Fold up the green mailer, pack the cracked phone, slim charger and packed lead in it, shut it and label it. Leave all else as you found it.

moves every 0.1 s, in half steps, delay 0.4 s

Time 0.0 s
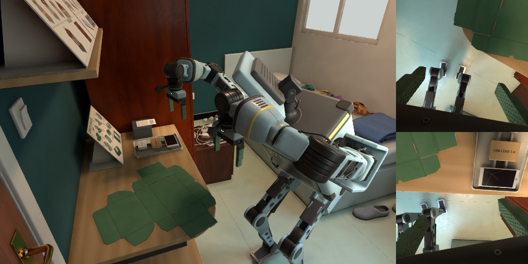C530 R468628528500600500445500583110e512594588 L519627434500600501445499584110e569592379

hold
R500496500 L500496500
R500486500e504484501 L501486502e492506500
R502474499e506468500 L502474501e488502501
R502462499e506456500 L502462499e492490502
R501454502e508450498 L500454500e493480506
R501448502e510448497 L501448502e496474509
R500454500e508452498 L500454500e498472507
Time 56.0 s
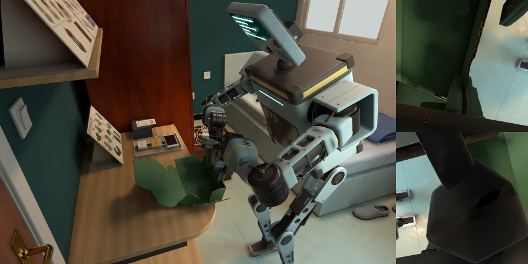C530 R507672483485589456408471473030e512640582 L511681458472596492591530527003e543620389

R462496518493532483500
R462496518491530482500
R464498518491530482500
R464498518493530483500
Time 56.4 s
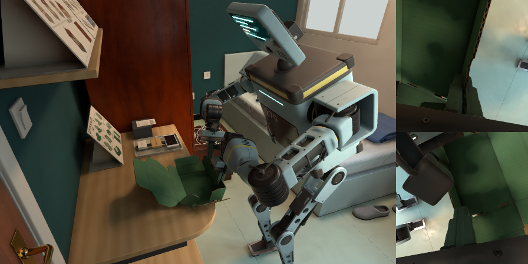C530 R502666488488589455402482491000e512635588 L511681459471595492591530528003e543620389

R462500518493530481500
R462502518491530480500
R464502520491532482500
R466504520493532483500
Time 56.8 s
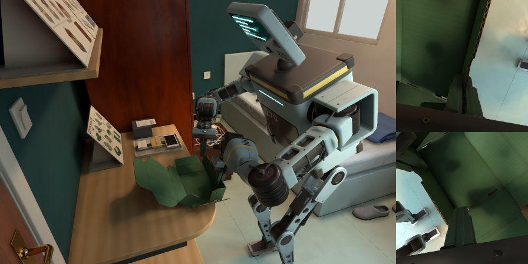C530 R495665492489587453401494512000e514635591 L511681459471595492591530528003e543620389

R464504518493530483500
R464506518493530483500
R464506520491530482500e506494513
R464506520491530482500e506494511
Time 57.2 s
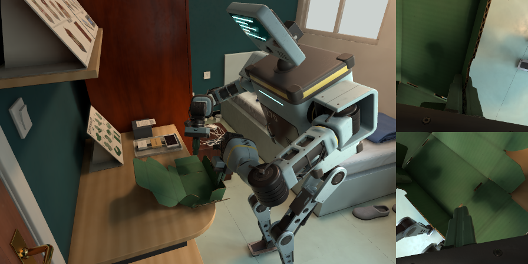C530 R487665496490586450407509535000e516634595 L511681459471595492591530528003e543620389

R464506518493530483500e505498507
R464508518493530483500
R464510518491530482500
R462510518491532482500
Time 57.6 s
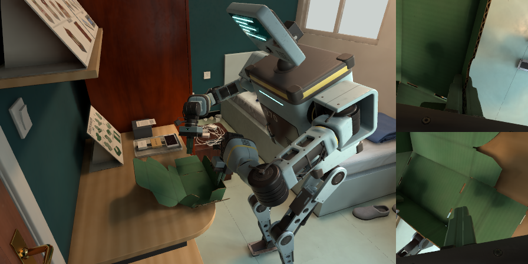C530 R479666500490584447419525554000e518633597 L512681459471595492591530528003e543621389

R463512514493532481500
R464516510493530483500
R464518508493530483500
R465520504493530483500
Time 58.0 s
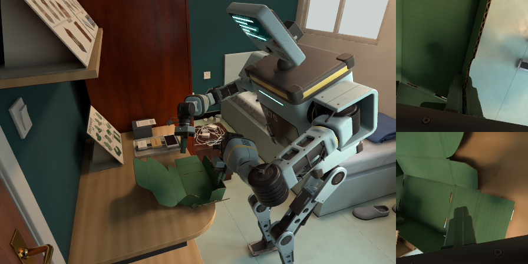C530 R470668504489582444441540570000e519633599 L511681459472596492591530528003e543620389

R462528495493526484500
R453542488494520489500
R460538487497514493500
R481518495
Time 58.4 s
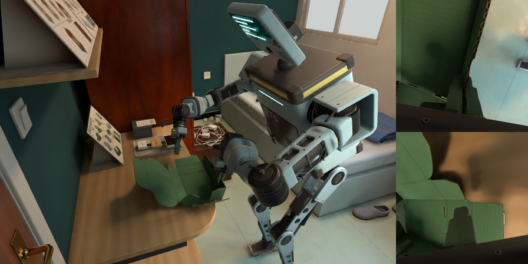C530 R463671506488581442462550578000e519635597 L511681459471595492591530527003e543620389

R496504499
hold
hold
hold
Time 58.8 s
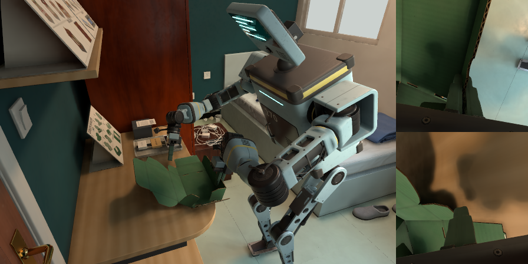C530 R455679504486580441476555580000e517639591 L511681459472596492591530527003e543620389

hold
hold
R500498500
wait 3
R482520489
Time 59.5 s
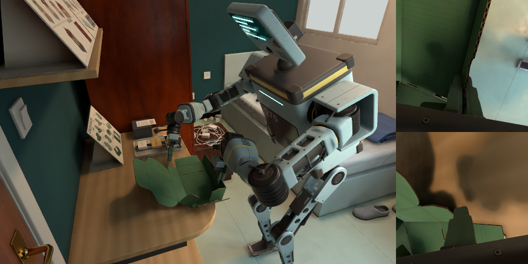C530 R455679504486580441476555580000e517639590 L511681459471595492591530527003e543620389

R468538476
R484530455
R511504447498500500500
R539474464484504501500
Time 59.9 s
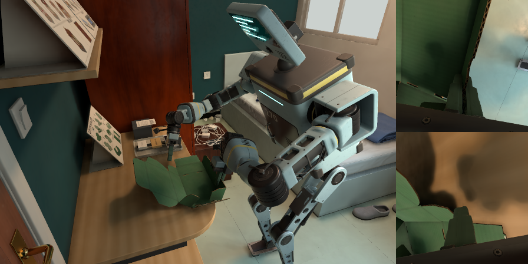C530 R454679503486580442476555580000e517639590 L511681459471595492591530527003e543620389

R555454487473508501500
R565452479478504500500
R558456457
R546474435498500500500
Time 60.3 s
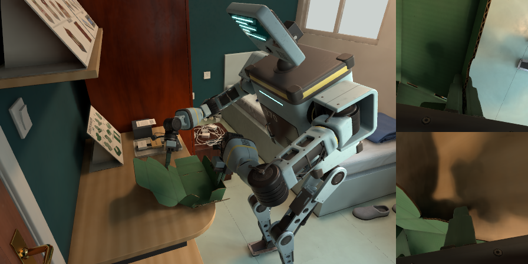C530 R453682494486579440476556579000e515643582 L512681458472596492591529528003e543620389

R531494424 L500500500
R513522427e487520445
R495538434
R491534458
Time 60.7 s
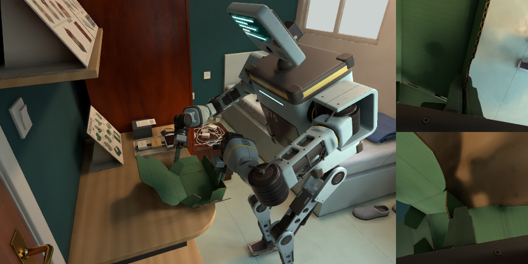C530 R465673488483571431478566572000e521645588 L512681459472595492591530528003e543621389

R496516487
R503482527
R514456561
R525462577
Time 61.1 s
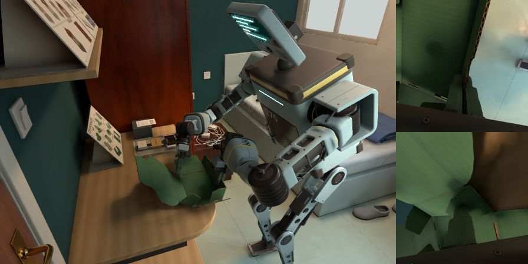C530 R467678473484571431479565572000e518649576 L512681458472596492591530528003e543620389

R537486581
R544498583
R548500587
R551504590
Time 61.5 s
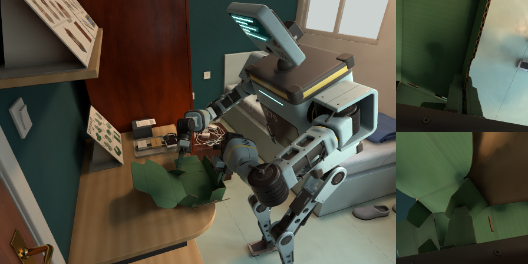C530 R469673481483571431479566572000e519648580 L511681459471595492591530528003e543620389

R556508589
R567512579
R578518562
R582526531
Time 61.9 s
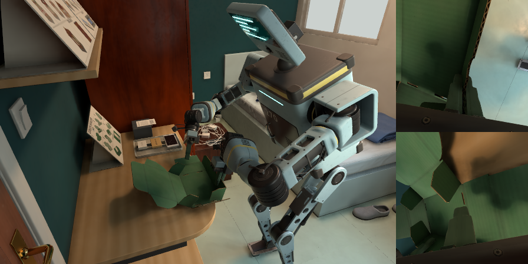C530 R479673500483571431478565572000e528642599 L512681459471595492591530528003e543620389

R577530501
R550520468e516530489
R520504445e498558465
R475488447
